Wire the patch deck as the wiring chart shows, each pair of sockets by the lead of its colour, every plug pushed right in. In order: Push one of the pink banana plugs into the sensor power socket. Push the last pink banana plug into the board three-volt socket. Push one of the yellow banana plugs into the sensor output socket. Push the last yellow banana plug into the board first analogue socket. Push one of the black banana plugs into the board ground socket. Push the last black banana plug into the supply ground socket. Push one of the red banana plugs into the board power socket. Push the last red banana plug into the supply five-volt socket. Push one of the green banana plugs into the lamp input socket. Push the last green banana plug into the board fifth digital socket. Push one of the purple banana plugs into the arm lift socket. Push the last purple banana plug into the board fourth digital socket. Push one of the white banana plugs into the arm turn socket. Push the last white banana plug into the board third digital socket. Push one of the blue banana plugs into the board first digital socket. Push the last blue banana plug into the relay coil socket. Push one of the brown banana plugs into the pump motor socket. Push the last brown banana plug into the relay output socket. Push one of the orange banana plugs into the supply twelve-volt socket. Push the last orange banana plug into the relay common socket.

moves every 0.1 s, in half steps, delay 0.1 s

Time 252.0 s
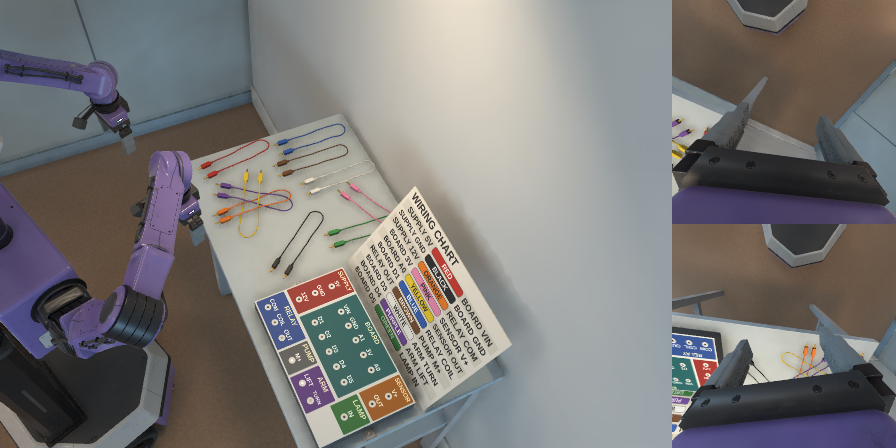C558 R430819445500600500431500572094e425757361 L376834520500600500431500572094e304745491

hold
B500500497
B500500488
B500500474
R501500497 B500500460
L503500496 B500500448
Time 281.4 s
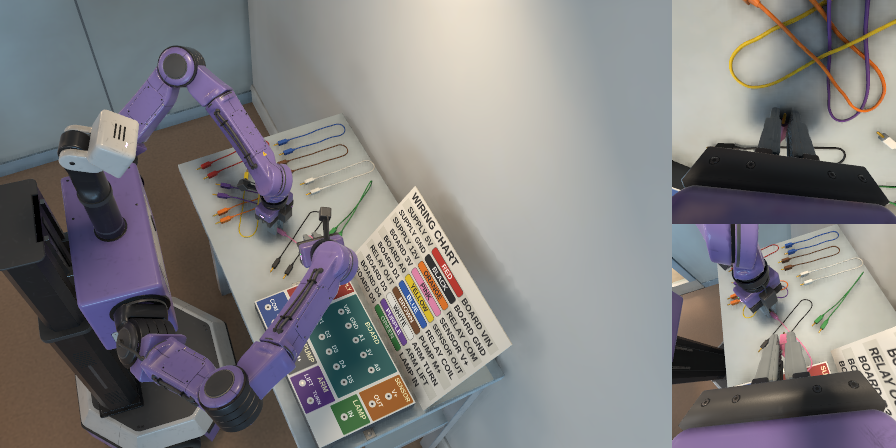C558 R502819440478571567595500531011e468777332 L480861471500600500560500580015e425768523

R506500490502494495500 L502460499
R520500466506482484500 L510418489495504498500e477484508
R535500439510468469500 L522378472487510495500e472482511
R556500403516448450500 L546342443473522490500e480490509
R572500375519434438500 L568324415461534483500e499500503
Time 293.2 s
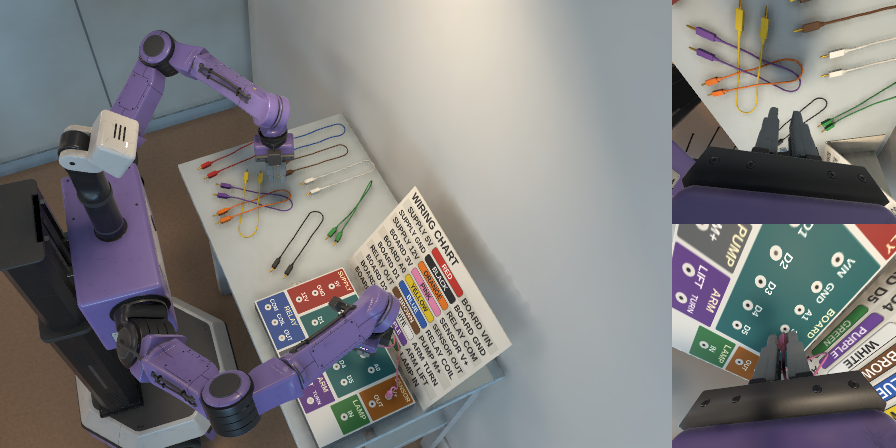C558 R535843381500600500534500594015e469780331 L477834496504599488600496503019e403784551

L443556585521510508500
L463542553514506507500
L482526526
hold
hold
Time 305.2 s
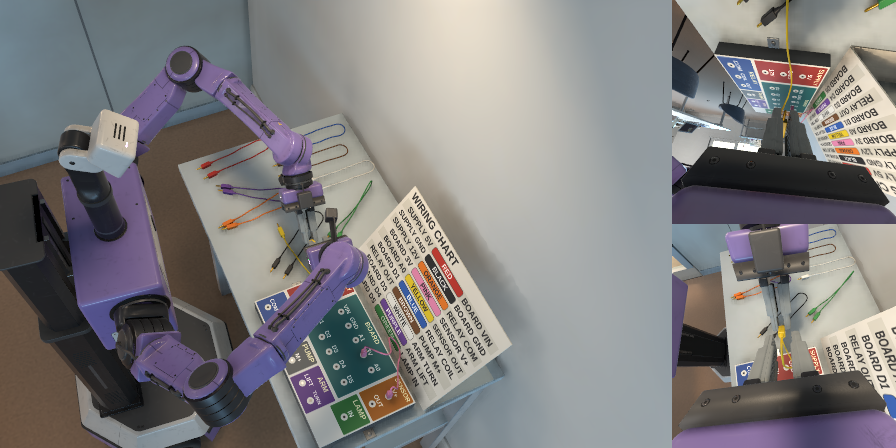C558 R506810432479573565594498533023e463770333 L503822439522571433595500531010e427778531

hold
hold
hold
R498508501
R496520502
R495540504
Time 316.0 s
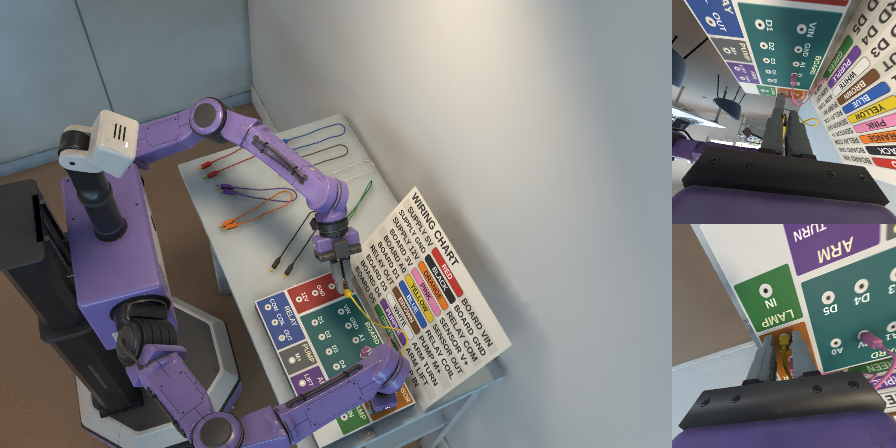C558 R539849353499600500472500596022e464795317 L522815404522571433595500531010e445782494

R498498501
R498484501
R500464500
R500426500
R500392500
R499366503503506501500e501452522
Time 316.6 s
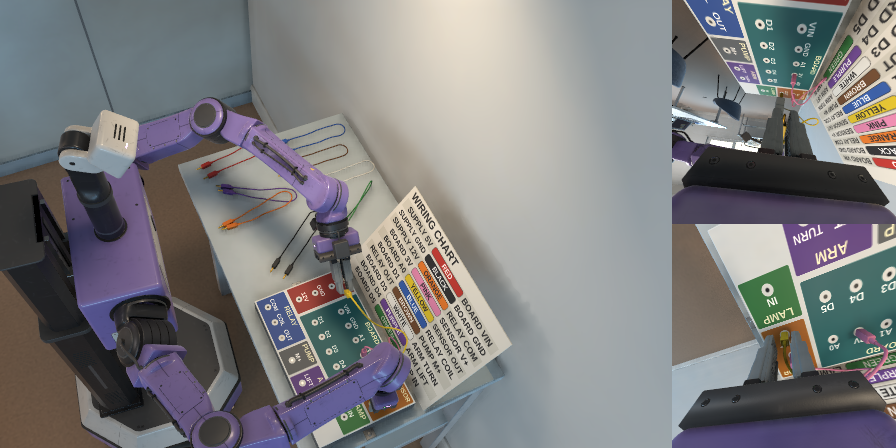C558 R539844353499600500472500596023e463794317 L522815404522571433595500531010e445782494

R497354504506516504500e503444530
R496348506515534508500
R495346513524552513500
R489346529531568519500
R482354551533578524500
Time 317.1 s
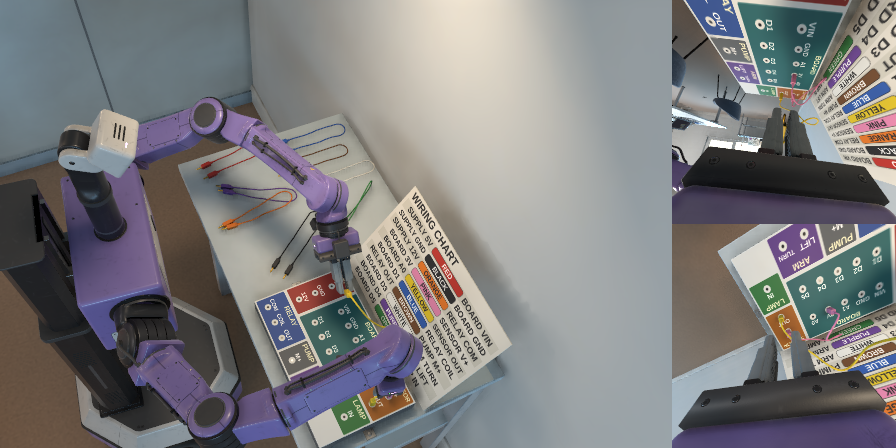C558 R539816353496600507486493599023e464782323 L522815404522571433595500531010e446781495

R474384576533582528500e497438555
R468418597532584536500e494456538
R465454609532582540500e491474518
R463476615531580547500e486484504
R462490615531578552500e485490496
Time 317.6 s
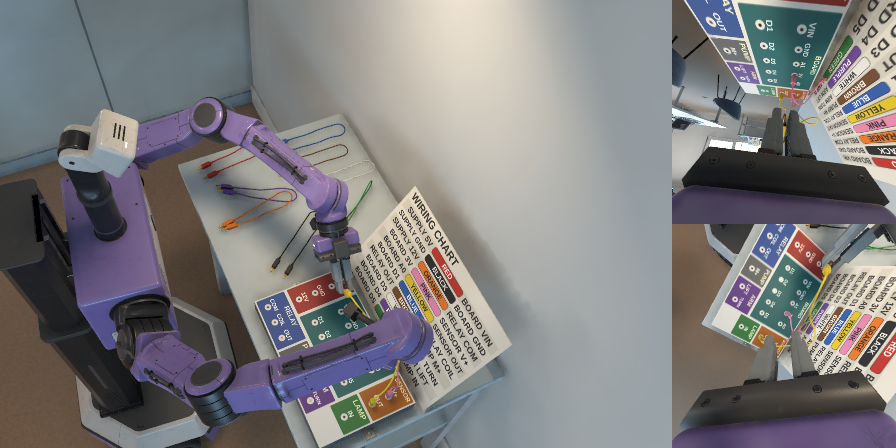C558 R534794368488594533543475587023e463770333 L522815404522571433595500531010e445781494

R460494616530576554500e485494492
R461500614527572558500e485496492
R463506608525566557500e488498488
R469528590519552551500
R477546568516538539500
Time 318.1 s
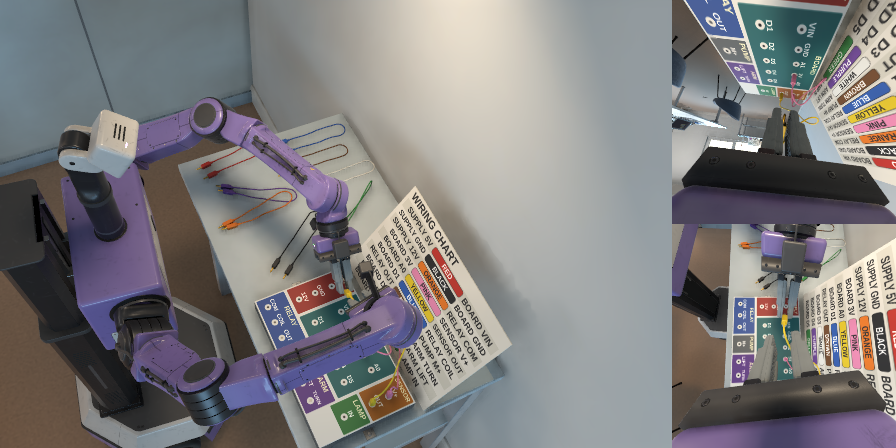C558 R527793390480579558587486548023e460768332 L522815404522571433595500531010e445782494

R487556542512524525500
R492550521
R497534508
hold
hold
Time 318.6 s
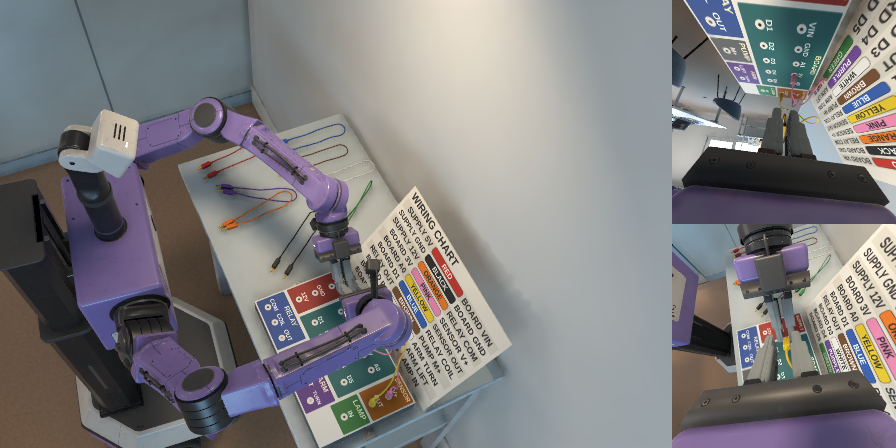C558 R524802399478570568595500531023e459770329 L522815404522571433595500531010e446781495

hold
hold
R500510500
R499522503
R498540505
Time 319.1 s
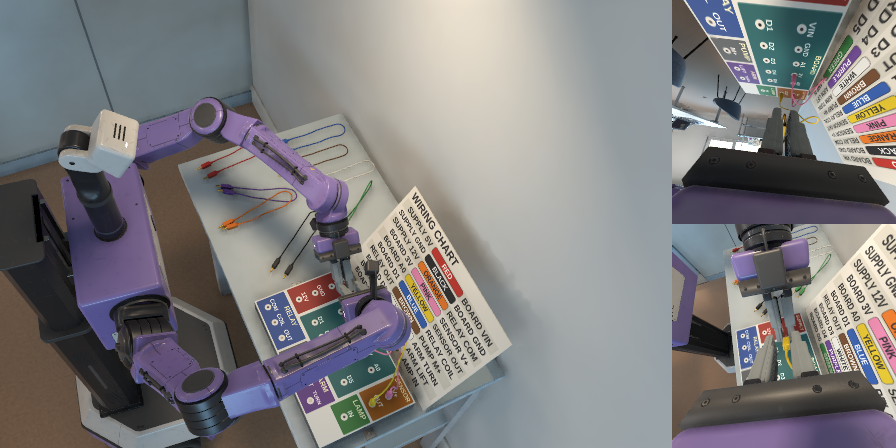C558 R524803399478570568595500531023e459771329 L522815404522571433595500531010e445781495

R498554510
R497550512
R495538513
R496520511
R496510506500500500478
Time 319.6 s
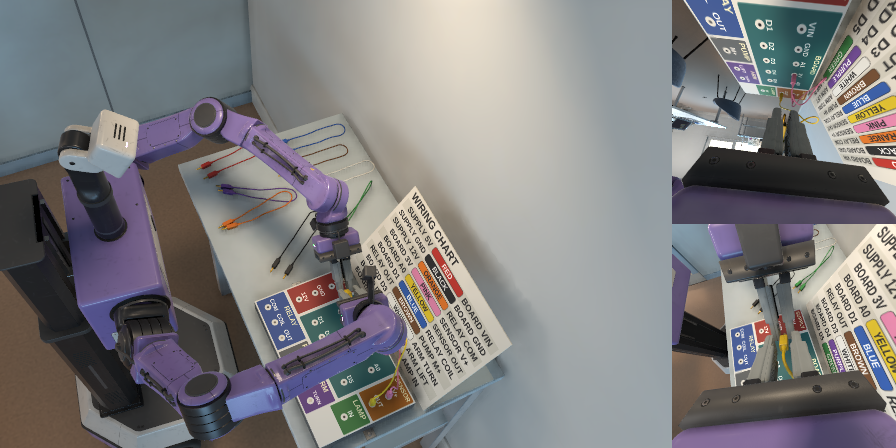C558 R523811401478570568595500531023e460772328 L522815404522571433595500531010e445781495

R499502503
hold
hold
L500500500500500500514
L500500500500500500508
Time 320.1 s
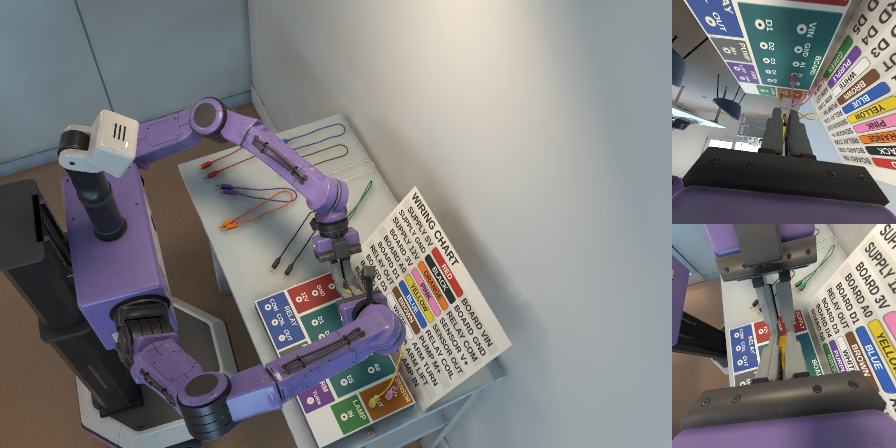C558 R523812402478570568595500531011e460772328 L522815404522571433595500532010e445781495

hold
hold
R499498498 L499498503
R501494493499498498500 L496494511
R506488484500496496500 L491490522
R513482472505484487500 L483486539500494504500
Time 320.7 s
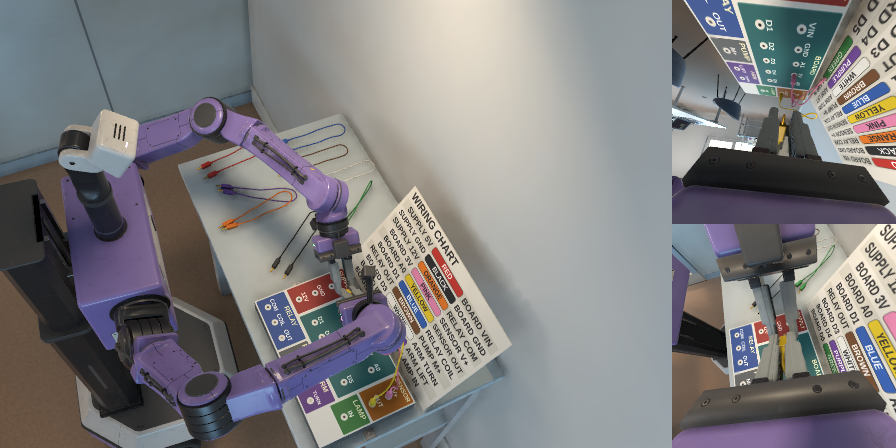C558 R523812401478570568595500531011e460772328 L522815405522571433595500532018e445781495

R521478459508472474500 L476484553502486513500
R529484449510452455500 L471486556505472529500
R534494442507436439500e520526495 L467492551507458543500
R538510436491422429500e521516508 L463498544509444556500
R540526430469416426500e520502519 L462502540510434559500
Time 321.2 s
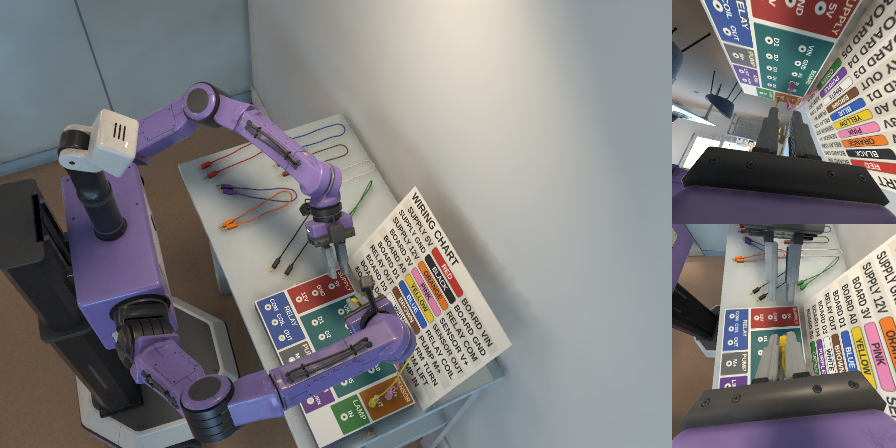C558 R527808394478572566584480550011e461775327 L518812414522574437590510543018e441775501

R542550425447424434500 L462504540511428561500
R544572424428438446500 L460506541512424558500
R542594425422460462500 L458512542513420556500
R538606431425478471500e511490524 L460520541516418552500
R528614447442492481500 L459536539517416550500
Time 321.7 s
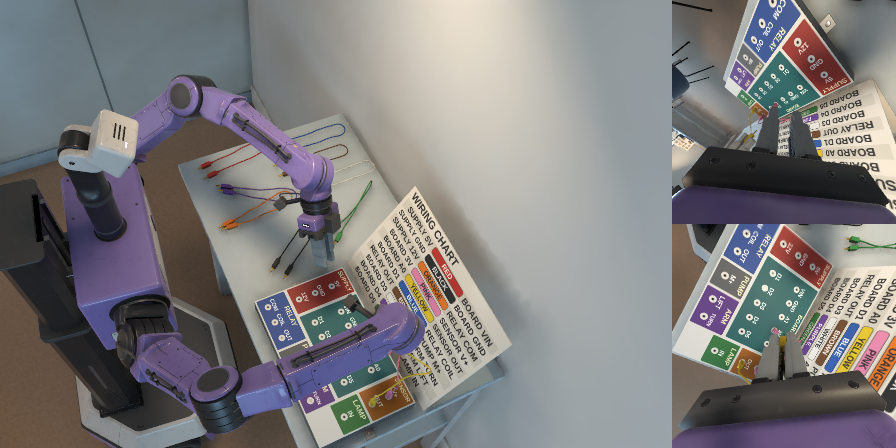C558 R535819379488595529538478590011e465774332 L510814422516586452549535580018e434765498

R518614467463498487500 L460548541518416547500e472470469
R509602482481500492500 L460560541519414544500
R504584494 L460564541521412539500
R500556500 L460566541521412534500
R498532501 L460566541523410531500
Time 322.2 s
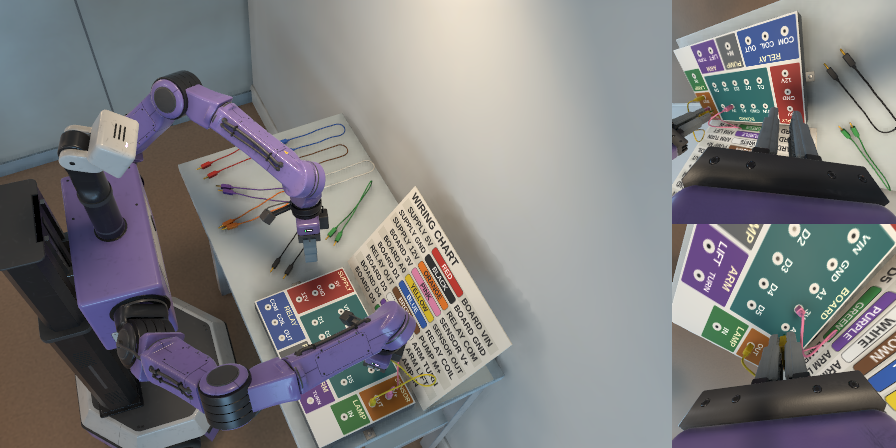C558 R539840372496600502533500594011e467776333 L502823430510595471485530594018e427759491

L458564542524410526500e479484455
R500506500 L461564543525408524500e490494469
L462564540525414519500e499500483
L466562536523422516500e506506490
L473554528518440509500e508506494
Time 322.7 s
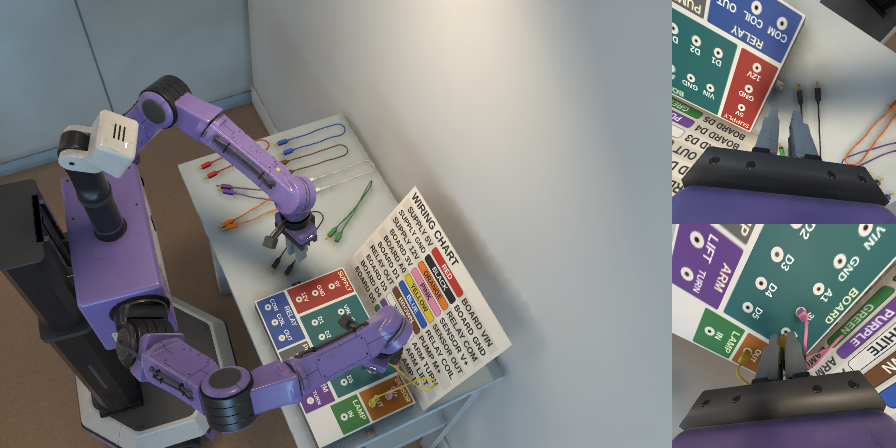C558 R539844372496600502533500594011e468777332 L494836438504600491429509570018e424756484

L483542519512460506500e510506498
L489528510506478504500e511506504
Le511506508
L498506501
hold
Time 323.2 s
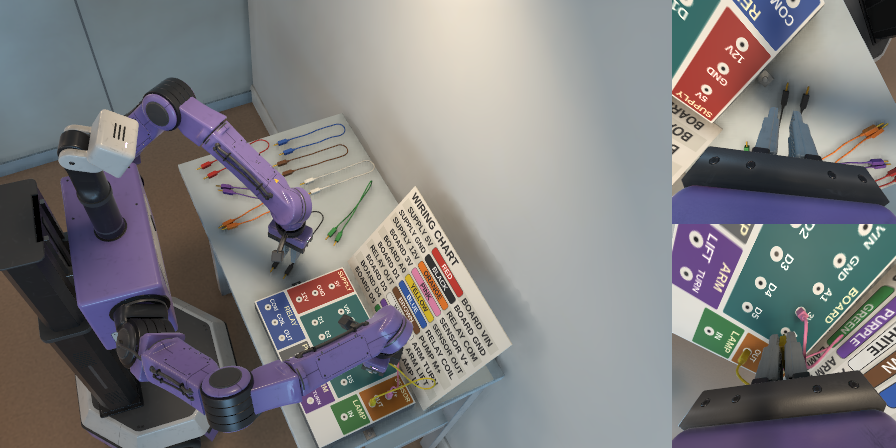C558 R539844372496600502534500594011e468777332 L491844442500600500412500547018e425757483

hold
hold
R498502501
R499506503
R499510503
R500512504
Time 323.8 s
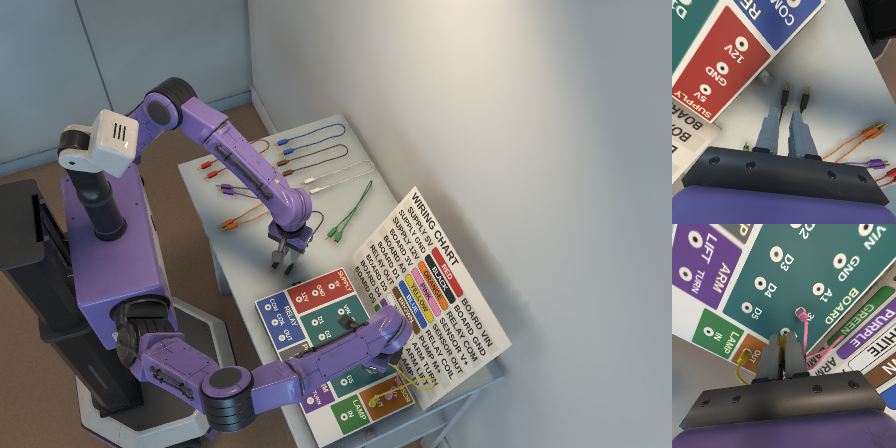C558 R539844372496600502534500594011e468777332 L491844442500600500411500547018e426757484

R499514503
R499514503
R500516500
R500516500
R500516500
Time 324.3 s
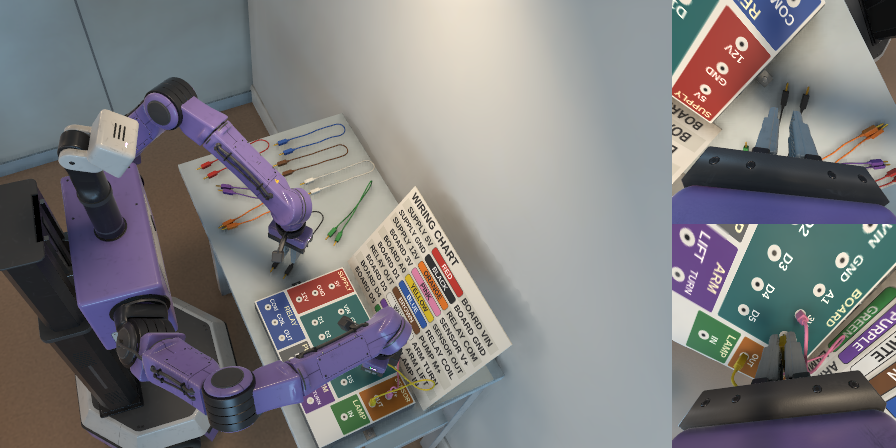C558 R539847373496600502534500594011e469778332 L491844442500600500411500547018e426757484

R498520501e505512497
R496522502e505512497
R496520502e505512497
R496520502
R496522502
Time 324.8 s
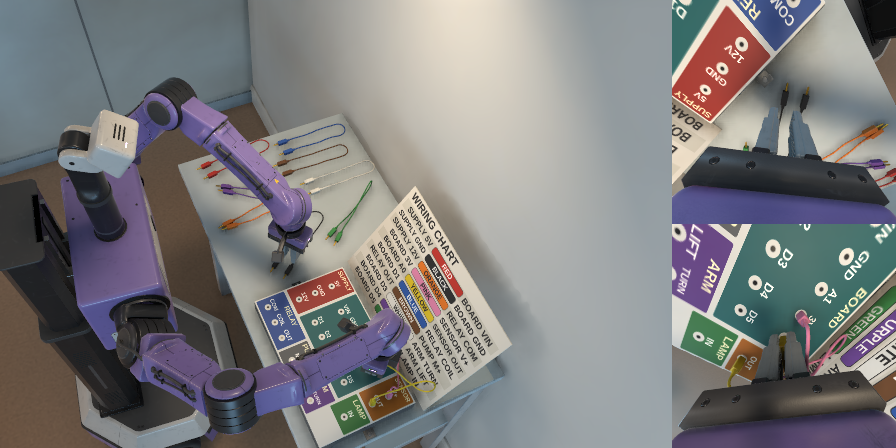C558 R540850373497600501534500594011e469779332 L491844442500600500412500547018e426757484

R498522501
hold
hold
hold
R497506499501500502500
R497502499500500500500
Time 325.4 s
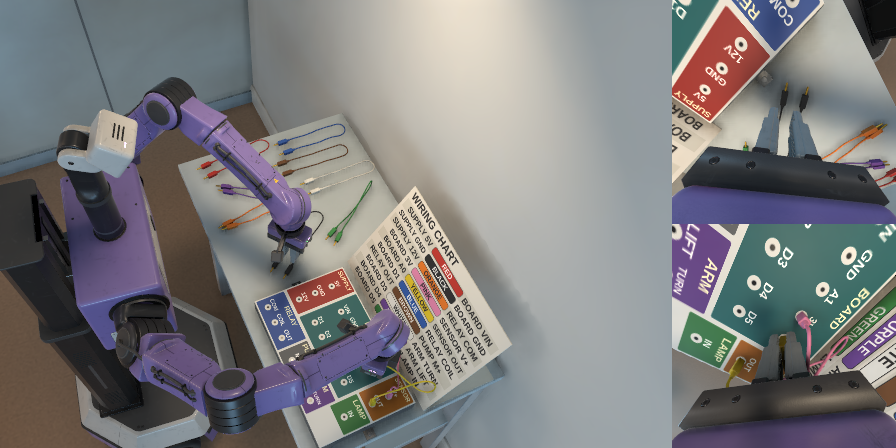C558 R540850373497600501534500594011e469779332 L491844442500600500412500547018e426757484

R497500499
hold
hold
hold
R498500501500500500514 L493514490
R498500501500500500512 L489532481
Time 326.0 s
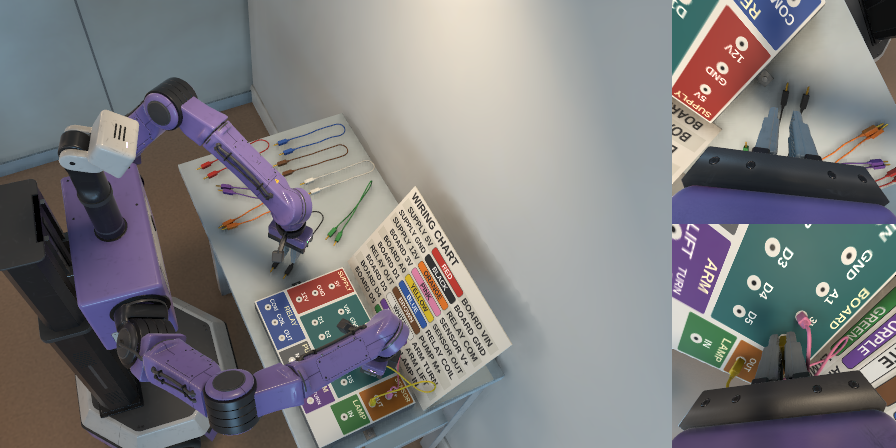C558 R540850373498600501534500594012e469779331 L491844441500600500411500546018e426757484

L485562472e517516481
L485584469e532528489
L489584476e536530496
L494568487e529526500
R500500500 L496540497e515514499
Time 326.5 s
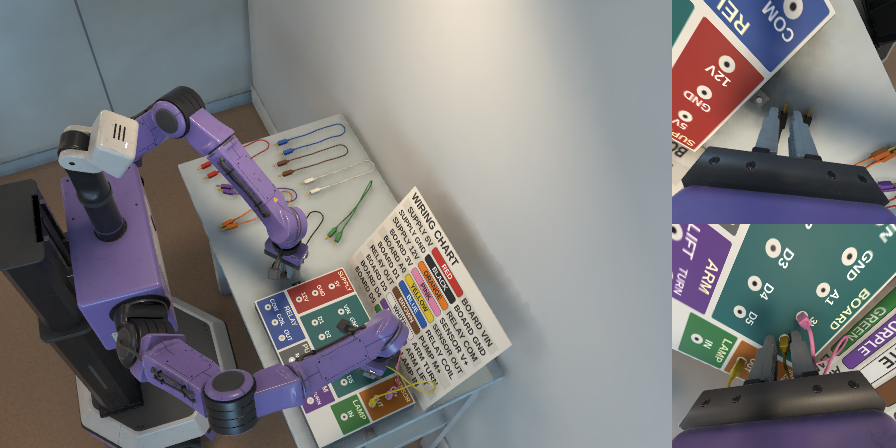C558 R539851372498600501534500594022e469779331 L488857437499600500412499547018e430761482

L498518501499500498482e506506499
Le502502499
L500500500
hold
R500496500 L500498500
R500484500 L500484500
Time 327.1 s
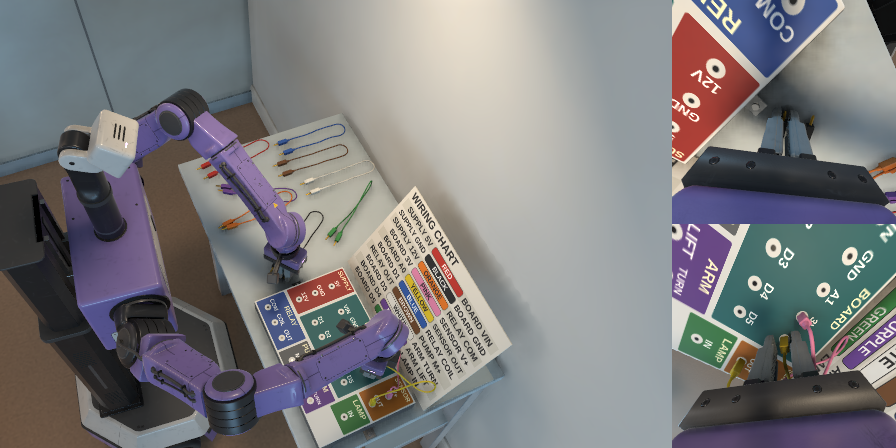C558 R539851372498600501534500594022e469779331 L488860436500600500412500547010e431763482

R500464500 L500462500
R500426500e489480505 L500420500500502500500
R500392500e485470511 L498382501499506498500
R498374501e483464515 L494346510495520498500
R498380501e485462520 L487328524489536496500
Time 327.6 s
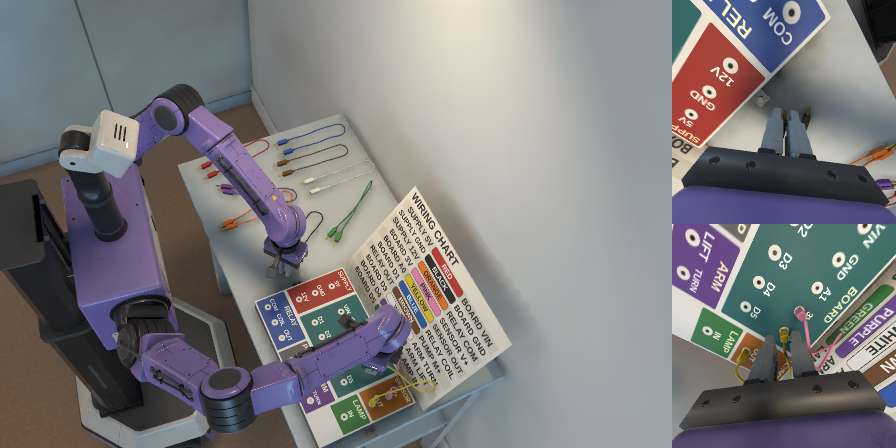C558 R540842372498600501534499594022e467776332 L488851436500600499412501547010e428759483

R498410501 L474328552483558492500
R499442503 L461342581479574488500e429476649
R499472503 L448380606476586482500e422498676
L440418621476590478500e421524690
L434458628479592474500e419552689
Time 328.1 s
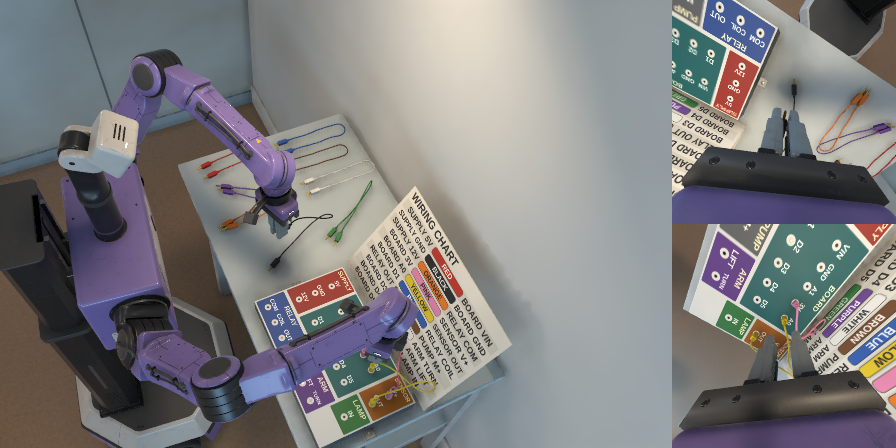C558 R539824372498600501534499594023e465771335 L483819446505599487436513575010e415752505

L434482631480590472500e415576681
L433494629482590466500e409600669
L434498628483588464500
L435500630483588459500
L435500630484586457500
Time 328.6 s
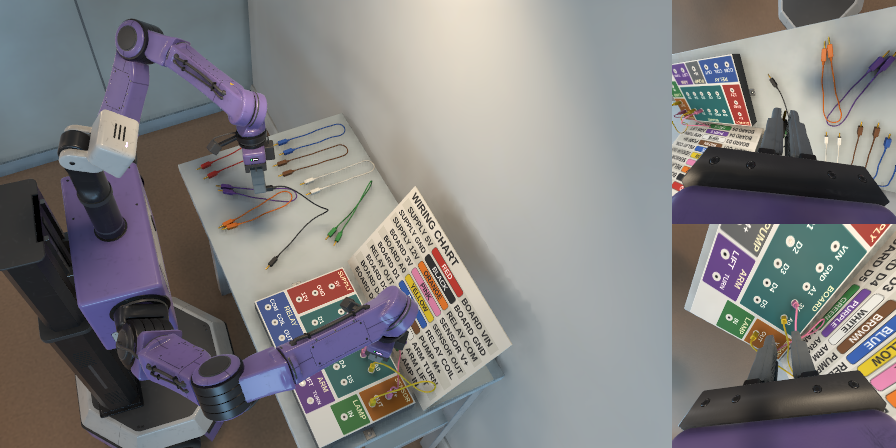C558 R539824373498600501534499594023e465771335 L471813472512594468495533594010e398767541

L434500631485584454500
L434500631487582449500
L433498629488582446500
L434498628489580443500
L434498628492576440500
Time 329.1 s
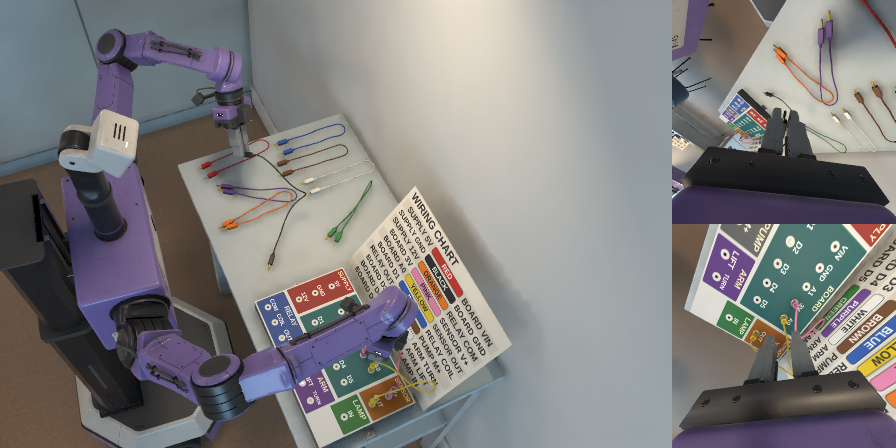C558 R539824373498600501534499594023e465771335 L458812498518584449556533575010e376794558

L437498625492572440500
L448498602494560445500
L464500568494548454500
L488500508496532469500
L513500452
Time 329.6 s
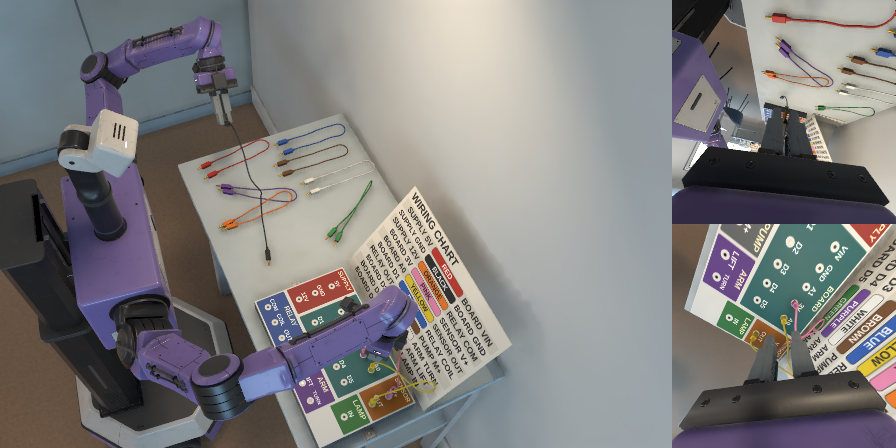C558 R539824373498600501534500594023e465771335 L447812520522573435592507539010e362814559

L534500402501508493500
L549500373
L552500358
L554500353
L554500353
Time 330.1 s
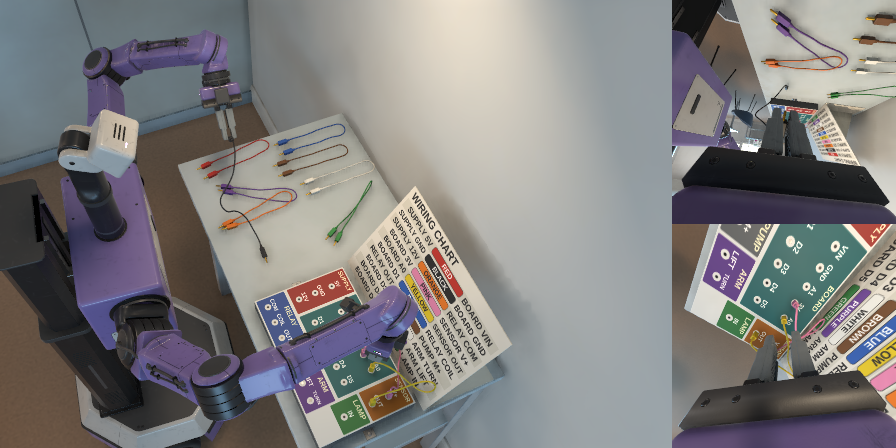C558 R539824373498600501534500594023e465771335 L452812504522571433595501531010e366808559

L555500350e583414489
R493498503503502501500 L555500350e593412481
R484496512506508504500 L555500350e602416472
R457490531517520508500 L555500350
R427482552526536512500 L553500351
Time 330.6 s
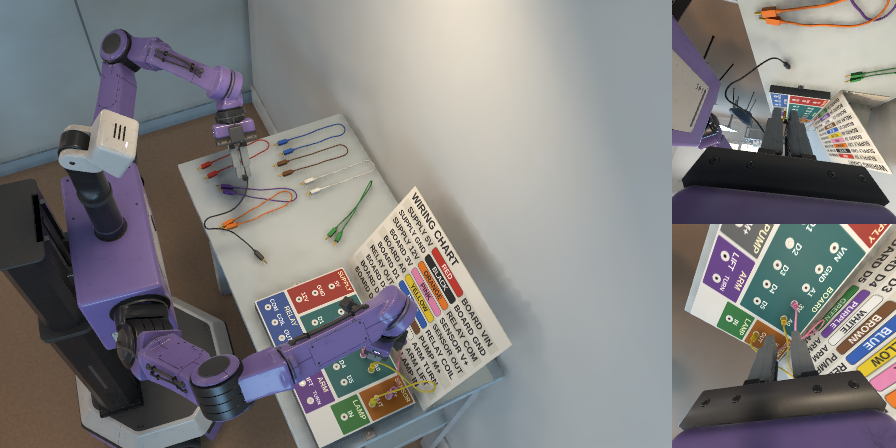C558 R539824373498600502535499594023e465771335 L463812474522572434595500531010e383790557

R393474577538550520500e446494450 L555498350
R370468595546562527500e442510434 L553500351
R355464606550566536500e450544417 L555504350
R350462608549568543500e464578411 L555512350
R348458609548566550500e479604413 L553532354
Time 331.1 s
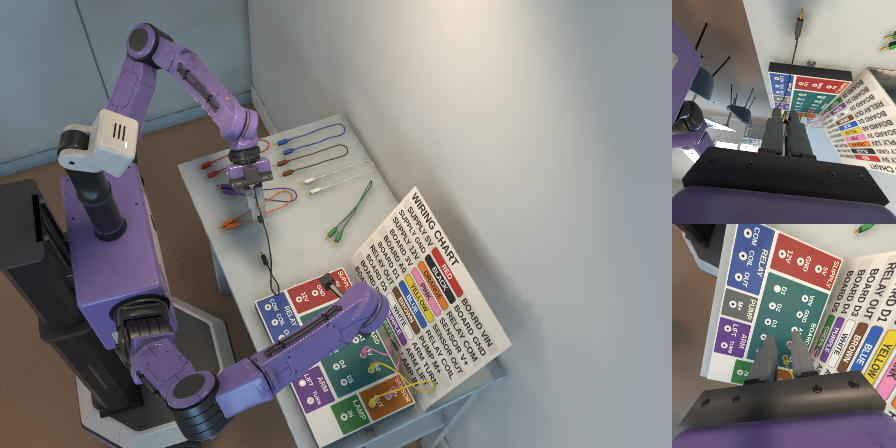C558 R519819388490596528564484575023e455771325 L474812445522572434595500531010e405773544

R351456606547562553500e488616424 L551550363
R365458594542554551500e493610439 L540558388
R385464579535544546500e497594457 L530552417
R420474555525530535500e499566474 L517534452
R450484535517518523500e499544485 L509516478
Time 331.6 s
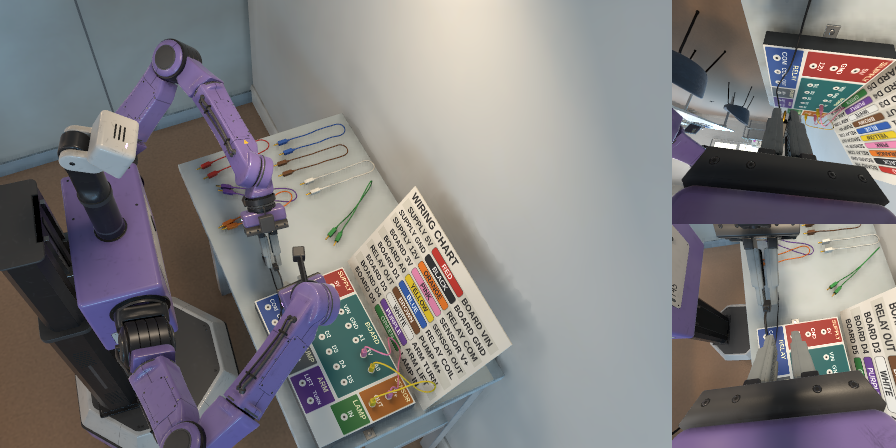C558 R492812408480578560592493539023e452791311 L483820420522571433595500531010e423768525

R475492518
hold
hold
R498498501501500502500
hold
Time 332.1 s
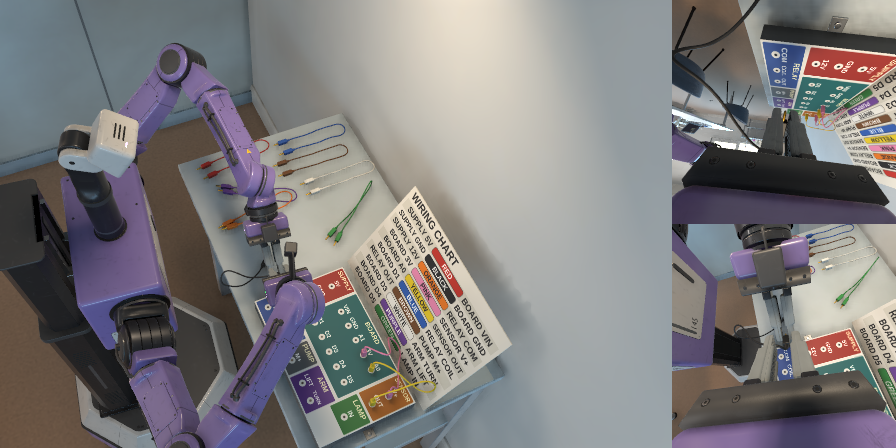C558 R485810412478571567595500532023e452796309 L484822417522571433595500532010e425768522

hold
R500500500
hold
hold
hold
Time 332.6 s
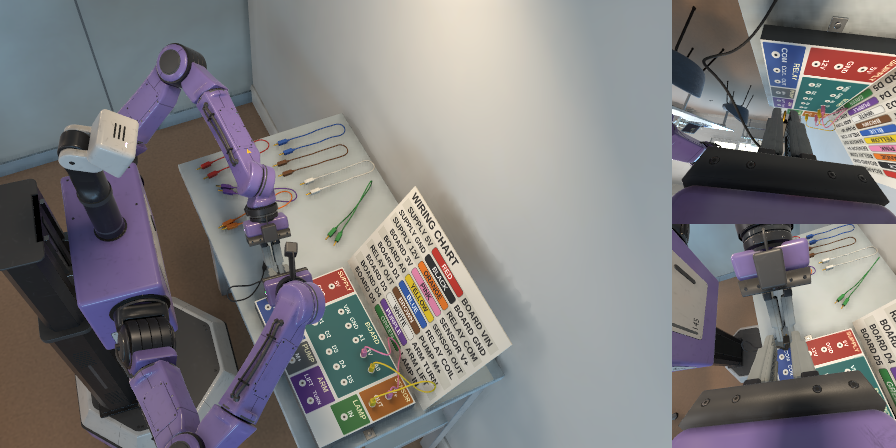C558 R485809412478571567595500532023e452796309 L484822417522571433595500532010e425768522

hold
hold
hold
R499510503
R499522503
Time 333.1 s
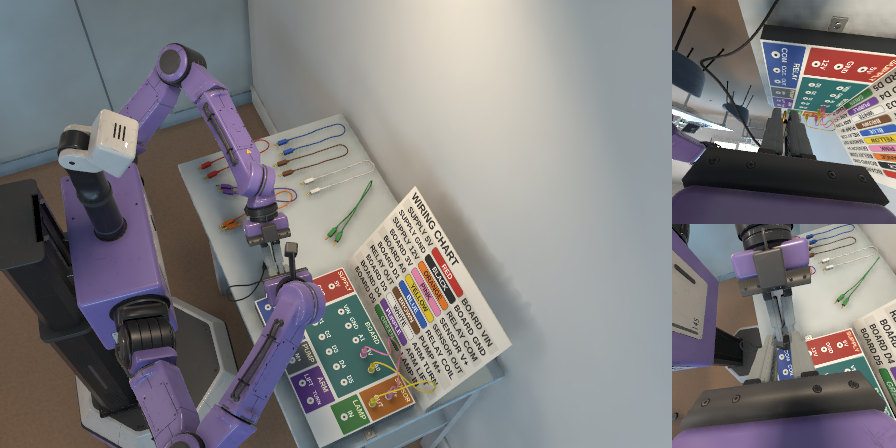C558 R485809412478571567595500532023e452796309 L484822417522571433595500532010e425768522

R499540507e505524497
R499552512
R498550514
R496538515
hold
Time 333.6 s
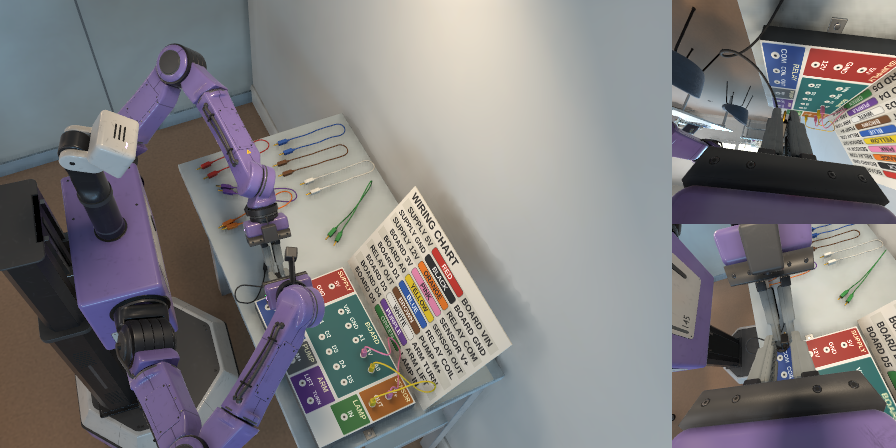C558 R485817414477571567595500532023e453800309 L484823417522571433595500532010e425768522

R496510506500500500477
hold
hold
hold
L500500500499502498515
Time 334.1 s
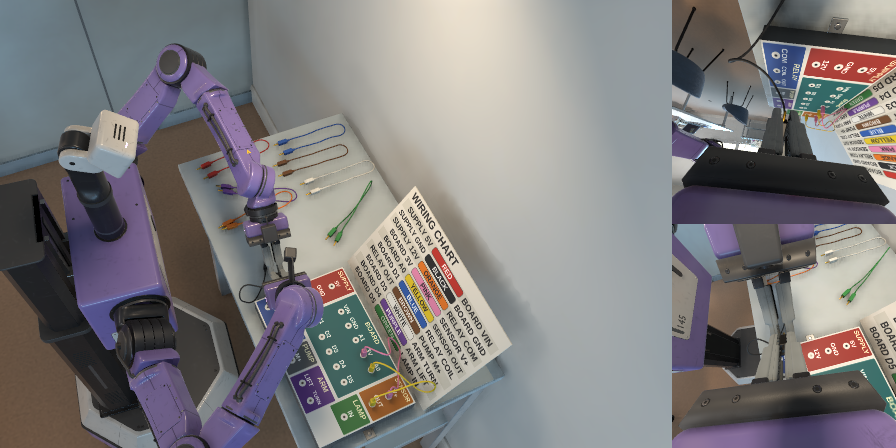C558 R485819414477571567595500532011e453800309 L484823417522571433595500532010e425768522

L500498500499502498508
R500500500
L495496509500500500500
L492492521
L484488545508500503500
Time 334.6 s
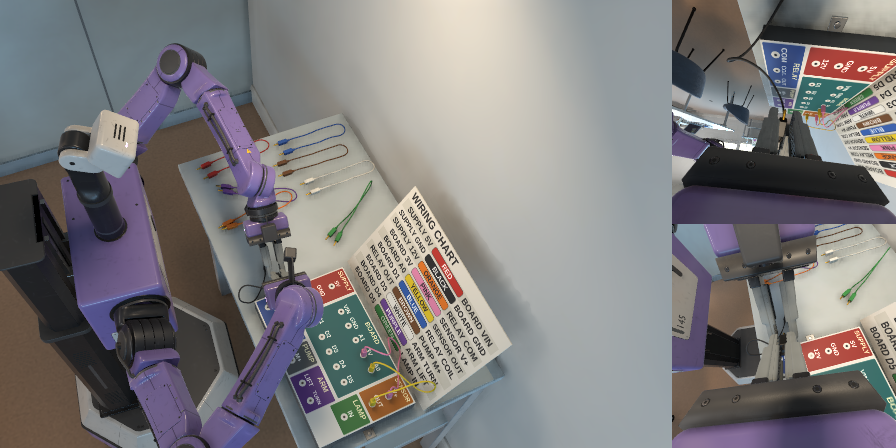C558 R485819414477571567595500532011e453800309 L484822418522571433595500531018e425768522

L479486568519500507500
L472492586539500513500
L467502595558500519500
L466524600576500526500
L465542603584500529500
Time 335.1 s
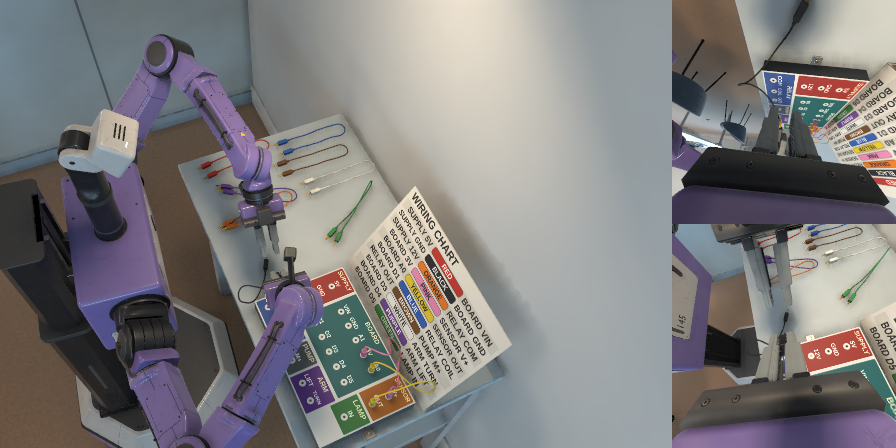C558 R485819415477571567595500532011e453800309 L479821432517584449595500531018e418764526

L467564599584500529500e504458423
L472576591574500525500
L481572567555500518500
L487558544535500512500
L492536521
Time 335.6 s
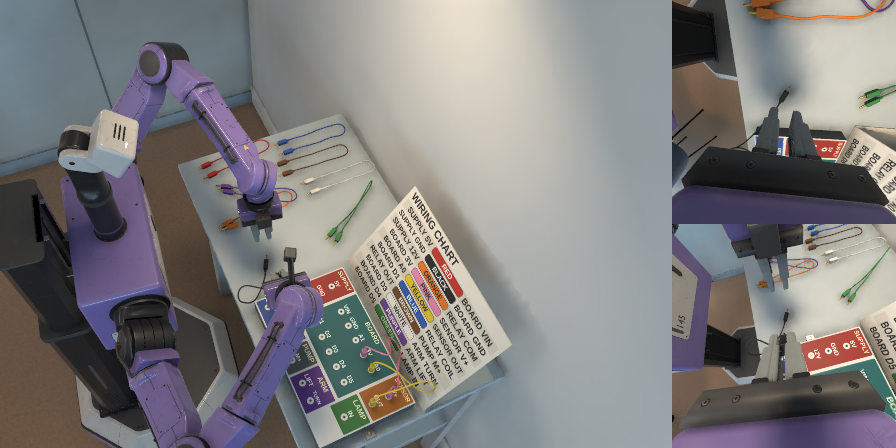C558 R485819414477571567595500532011e453800309 L473833449502600495595500531018e418757513

hold
hold
L500502500502500499500
hold
hold
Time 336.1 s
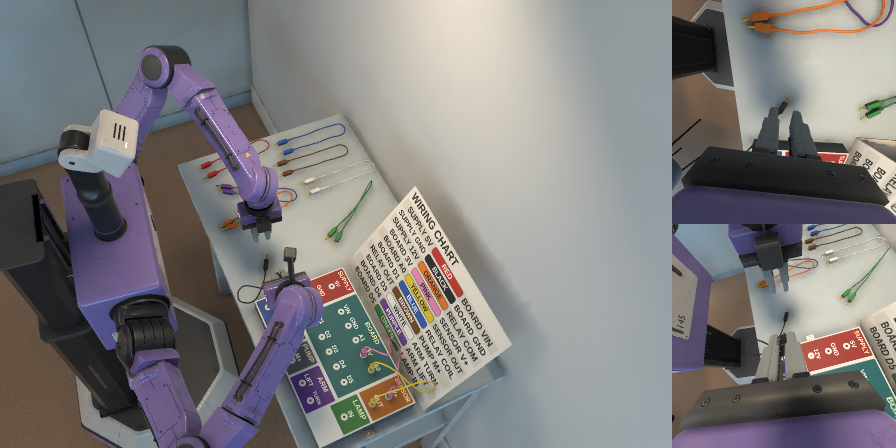C558 R485819415477571567595500532011e453800309 L473837451500600500595500531018e419756510

hold
hold
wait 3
L502500499500510500500
L505504496500522500500
L511520490500540500500
